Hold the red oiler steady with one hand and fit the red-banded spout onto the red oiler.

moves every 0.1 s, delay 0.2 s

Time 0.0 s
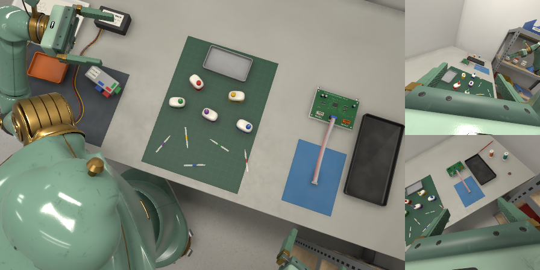C579 R561680227543573553578499438110e535685142 L445674343599506485486489402110e370724307

hold
R497502506499499500500 L506503501501501501500
R493506516497499500500 L515508502502502503500
R489510527495498500500 L525514505503503505500
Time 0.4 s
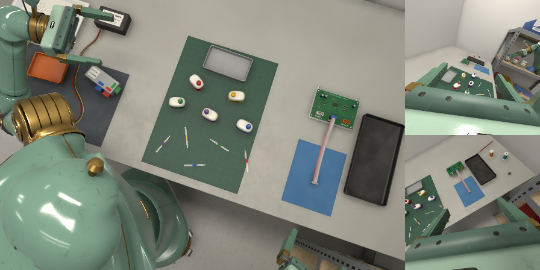C579 R560680228543574553579499438110e536685143 L446675343598507484485490402110e370724308

R485514535493496501500 L533520506505505507500
R483518539491494501500 L536524506507506509500
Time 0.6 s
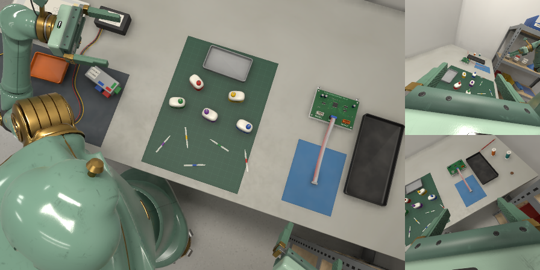C579 R558682234542576550579496439110e539685149 L452678344598511482483491402110e370723312

R483520540490493501500e517500548 L537526506508507510500
R482521540489492501500e514500550 L535526505509509511500
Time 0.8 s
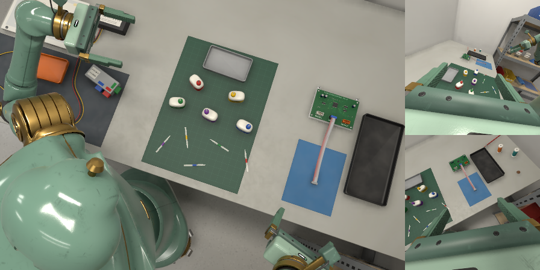C579 R554687242539579547582493443110e544684158 L460683346596518478478495403110e370721318

R481523539487491502500e511498549 L531526504509509512500
R482524536486490503500 L527526503509509512500
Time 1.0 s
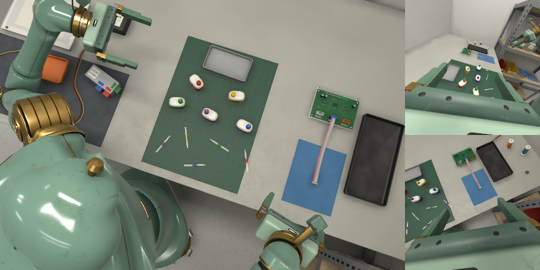C579 R550691251536583542585489449110e547684170 L468689347592527473472499404110e371717327

R484524532487489503460 L524525502509510511460
R485524529487489504460 L522525501509510511460
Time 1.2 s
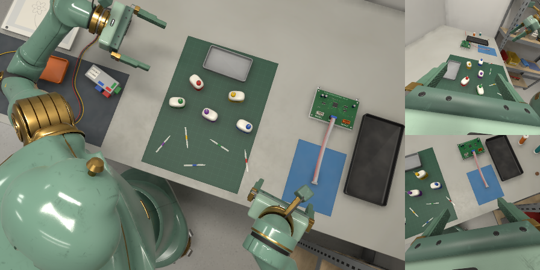C579 R546697260531588535589486457110e549683180 L475695348587537468465502406110e373712335

R487524526488489504460 L520524501508510511460
R487524523488489504500 L518524500508511511477
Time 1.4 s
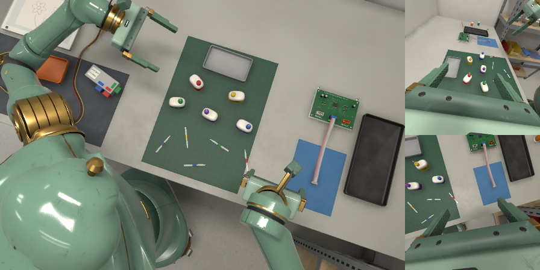C579 R543702266526592528593484466110e549683189 L480700348581547464457505410075e375707343

R488525521488489505500 L516525500508512511500
R490526518489488506500e491513529 L515525499507512510500
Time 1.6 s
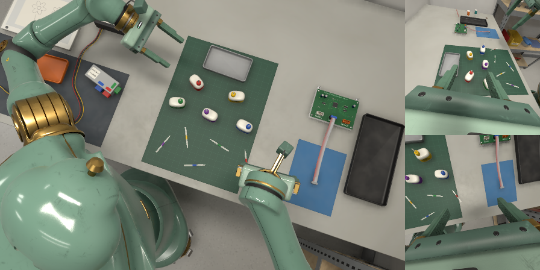C579 R540708272521596520596484476110e548684197 L484706348573555460449506414052e379700350

R491528516489488506460e489516526 L513526498507512510500
R492528513490489506460 L511526498506511510500
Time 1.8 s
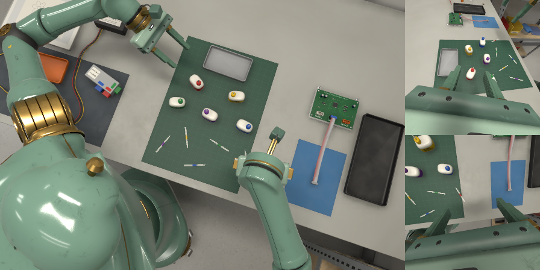C579 R538714276515598513598487486074e546686203 L488712347564563457440506420052e383693357

R493528510491490506460 L509525499505511509500
R494528507492491505481e492508514 L506524499505510507500
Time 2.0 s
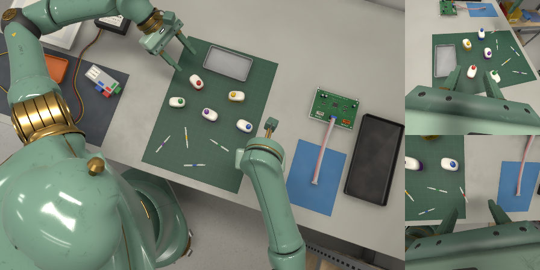C579 R536720279510599506599490495041e543689209 L490718347555570454433504426052e389686362

R496526504493492504500e494506510 L505522498504508506500
R497521502495494504500 L504518496503506505500
